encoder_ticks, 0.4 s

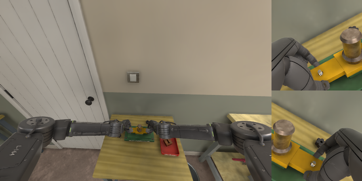R joints 72 37 -109 103 21 -47 106, 520 -71 59, 2 30 -95, 100 -1 2, 16, tips 13 18 104, 12 57 105, 6 38 53, -8 36 47, -18 35 42. L joints 69 36 -106 102 21 -46 105, 521 56 57, 1 -32 -95, -100 1 -2, 17, tips 12 -18 104, 12 -57 105, 6 -38 53, -8 -36 47, -18 -35 43. Torso joints 757. Base. Camera 143 3 672, 81 3 -59, 4 -100 0
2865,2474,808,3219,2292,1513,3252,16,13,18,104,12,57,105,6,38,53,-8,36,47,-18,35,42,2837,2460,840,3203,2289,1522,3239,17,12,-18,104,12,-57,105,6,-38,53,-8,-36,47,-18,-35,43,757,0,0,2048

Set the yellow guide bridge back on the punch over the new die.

2861,2472,809,3213,2291,1517,3253,18,13,17,104,12,58,105,6,38,53,-8,35,48,-18,35,42,2833,2457,840,3197,2288,1525,3238,18,12,-17,104,12,-58,105,6,-38,53,-9,-36,47,-18,-35,43,758,0,0,2048
